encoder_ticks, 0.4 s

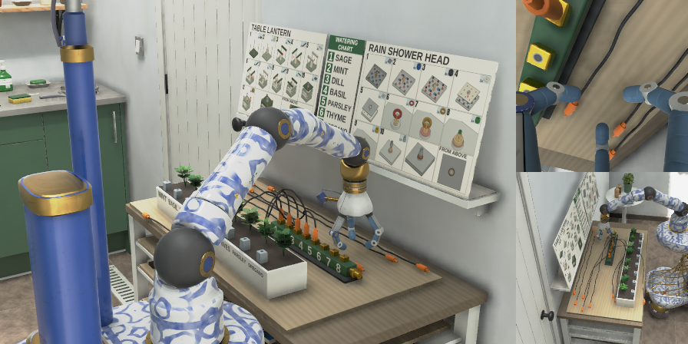R joints -27 52 -15 66 12 61 12, 631 190 906, 5 0 -100, 100 -1 5, 56, tips 0 -36 138, 31 18 138, -31 18 137. Torso joints 528. Base. Camera -423 -1028 1623, 50 81 -31, 85 -53 0
1744,2640,1879,2795,2188,2744,2188,56,0,-36,138,31,18,138,-31,18,137,528,0,0,2048

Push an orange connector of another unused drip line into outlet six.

1742,2637,1879,2801,2188,2733,2190,56,0,-37,138,31,19,137,-31,19,137,528,0,0,2048
